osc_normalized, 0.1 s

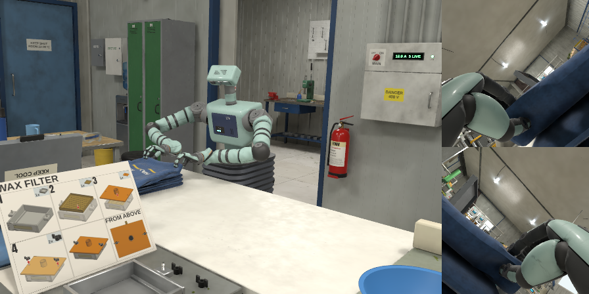R 600 -105 891, 81 1 -59, 59 0 81, 5, tips 14 32 104, 19 49 105, 3 49 105. L 606 129 891, 81 1 -59, -59 -1 -81, 4, tips 14 -32 104, 17 -49 105, 3 -49 105. Base. Camera 1956 1620 1386, -73 -66 -19, -67 74 3

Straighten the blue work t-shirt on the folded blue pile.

[0.016, 0.001, 0.025, 0.003, 0.007, 0.000, 1.00, 0.000, 0.000, 0.000, 0.000, 0.000, 0.000, 0.000, 0.000, 0.000, 0.014, -0.001, 0.029, 0.000, 0.000, 0.000, 1.00, 0.000, 0.000, 0.000, 0.000, 0.008, -0.002, 0.000, 0.000, 0.000, 0.000, 0.000, 0.000]
